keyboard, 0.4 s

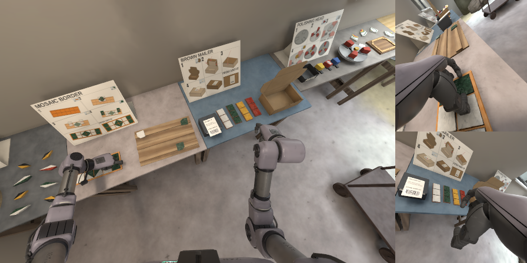R 281 624 214, 0 100 0, 14 0 99, 32, tips 16 14 110, 24 79 111, 5 43 74, -11 40 66, -27 38 60. L -499 874 130, 1 100 1, -87 2 -49, 26, tips 15 -19 108, 23 -75 110, 5 -45 63, -12 -43 56, -28 -40 51. Base. Head -2 68. Camera 881, 0 93 37, 100 0 0

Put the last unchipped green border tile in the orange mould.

L> r5 z3 thumb 0 6 0 index 1 -6 1 middle 0 1 2
